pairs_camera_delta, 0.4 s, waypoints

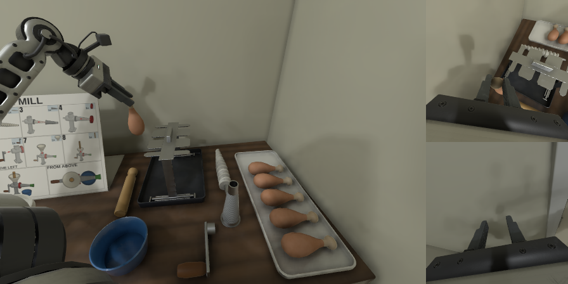R 279 -33 -135, 83 18 53, 27 70 -66, 40. L -255 -130 513, 46 39 80, 41 70 -58, 25. Base. Head 36 32. Camera 412, 0 -85 -53

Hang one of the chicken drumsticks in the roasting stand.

R: position x=+0 y=+0 z=+0 | L: position x=+35 y=+73 z=+23 rotation rx=-8.2 ry=-10.1 rz=+0.1 grip=-2 | base forward=+0 left=+0 turn_left=+0.0
